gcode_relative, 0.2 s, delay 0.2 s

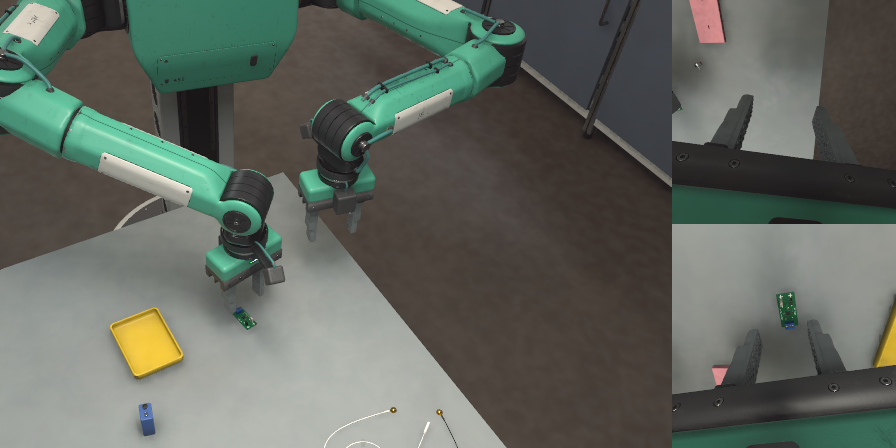R 644 -91 49, 0 0 -100, 37 -93 0, 46. L 591 73 103, 0 0 -100, 0 100 0, 60. Camera 1401 -311 1030, -63 30 -71, 35 93 9

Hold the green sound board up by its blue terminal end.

T1 G91 G1 X-0.3 Y-0.2 Z-0.9
